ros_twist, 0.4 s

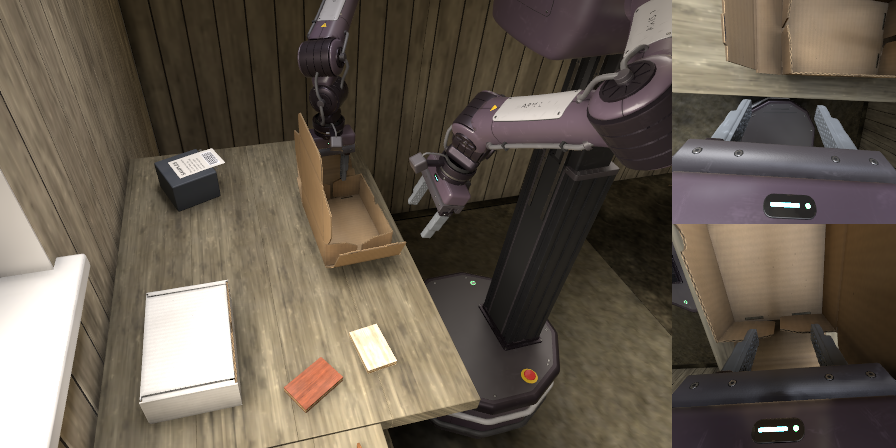R 464 -103 874, 1 0 -100, 100 2 1, 63. L 327 123 917, 28 -19 -94, -4 -98 18, 76. Base. Camera 686 805 1565, -19 -72 -67, -97 25 1

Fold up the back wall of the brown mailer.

right_twist: {linear: {x: 0.000, y: 0.001, z: 0.000}, angular: {x: 0.00, y: 0.00, z: 0.00}}
right_gripper: {position: 0.063}
left_twist: {linear: {x: 0.050, y: 0.244, z: -0.004}, angular: {x: 0.25, y: 0.44, z: 0.05}}
left_gripper: {position: 0.076}
cmd_vel: {linear: {x: 0.000, y: 0.000}, angular: {z: 0.000}}
